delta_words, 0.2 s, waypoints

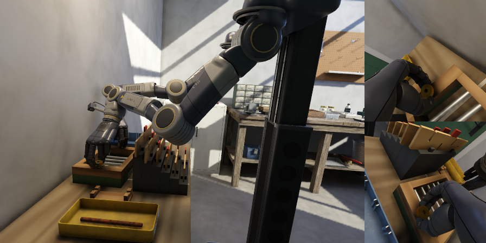R -247 289 819, 0 100 0, 52 0 -86, 22, tips 15 28 124, 24 65 126, 6 65 125, -10 40 65, -21 39 59. L -265 289 620, 1 100 0, 24 0 97, 23, tips 15 -28 124, 24 -66 125, 6 -66 125, -10 -40 66, -22 -39 59. Base. Camera 369, 1 21 98, 100 -7 0

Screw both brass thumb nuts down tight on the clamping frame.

R right 0 cw 13 close 16t501513497i499493498m500495498r500500497l501500498 L right 0 cw 12 close 16t502487496i499506498m500506498r500500498l501500497 B500500500
